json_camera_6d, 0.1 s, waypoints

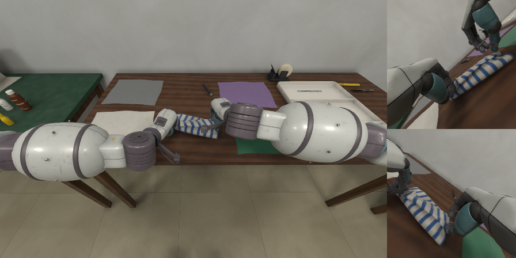R 94 -31 631, -2 42 91, -8 -90 42, 18, tips 21 39 153, 30 77 155, 6 77 155. L -95 -10 637, 0 16 99, -25 95 -16, 0, tips 21 -57 149, 29 -69 153, 6 -68 153. Base. Head 0 49. Camera 1322, 0 -66 -75
{"right": {"position": [0.094, -0.031, 0.631], "rotation": [-0.996, 0.070, -0.049, -0.084, -0.903, 0.421], "gripper": 0.018, "thumb": [0.021, 0.039, 0.153], "index": [0.030, 0.077, 0.155], "middle": [0.006, 0.077, 0.155]}, "left": {"position": [-0.095, -0.010, 0.637], "rotation": [0.967, 0.251, -0.039, -0.254, 0.954, -0.159], "gripper": 0.000, "thumb": [0.021, -0.057, 0.149], "index": [0.029, -0.069, 0.153], "middle": [0.006, -0.068, 0.153]}, "base": [0.000, 0.000, 0.000], "head": [0.003, 0.849]}

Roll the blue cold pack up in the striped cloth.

{"right": {"position": [0.094, -0.043, 0.630], "rotation": [-0.998, 0.047, -0.042, -0.062, -0.848, 0.527], "gripper": 0.024, "thumb": [0.021, 0.034, 0.153], "index": [0.030, 0.082, 0.154], "middle": [0.006, 0.082, 0.154]}, "left": {"position": [-0.095, -0.010, 0.637], "rotation": [0.967, 0.250, -0.041, -0.254, 0.953, -0.168], "gripper": 0.000, "thumb": [0.023, -0.068, 0.145], "index": [0.029, -0.058, 0.149], "middle": [0.006, -0.064, 0.151]}, "base": [0.000, 0.000, 0.001], "head": [0.004, 0.848]}
